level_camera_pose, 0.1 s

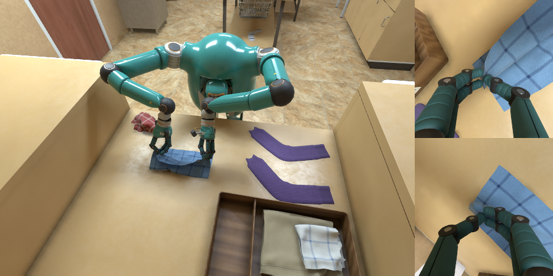R -266 811 604, -28 90 -34, 78 42 46, 0, tips 0 -5 142, 12 7 144, -12 8 144. L -51 809 563, -13 80 -59, -57 43 70, 0, tips 0 7 143, 12 -9 145, -12 -9 145. Base. Camera 878, -4 77 64, 100 5 0
R433703401472590466578542546000t500500500i500500500m500500500 L487702391487580441443543570000t500500500i500500500m500500500 B500500500

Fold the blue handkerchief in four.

R434706405473590467578541547000t500514492i500489494m500488494 L488706395488581442443542571000t500484491i500514494m500514494
